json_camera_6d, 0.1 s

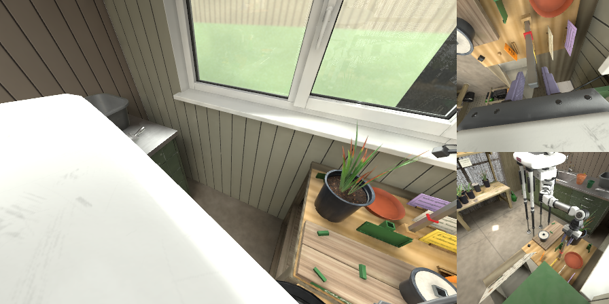R 695 116 449, 36 81 47, 47 -59 66, 36. Base. Head 43 42. Camera 681, 0 -74 -67
{"arm": {"position": [0.695, 0.116, 0.449], "rotation": [-0.806, 0.014, 0.592, 0.471, -0.590, 0.655], "gripper": 0.036}, "base": [0.000, 0.000, 0.000], "head": [0.758, 0.740]}

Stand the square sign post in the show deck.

{"arm": {"position": [0.695, 0.119, 0.452], "rotation": [-0.806, 0.013, 0.592, 0.471, -0.591, 0.655], "gripper": 0.036}, "base": [0.000, 0.000, 0.000], "head": [0.758, 0.740]}
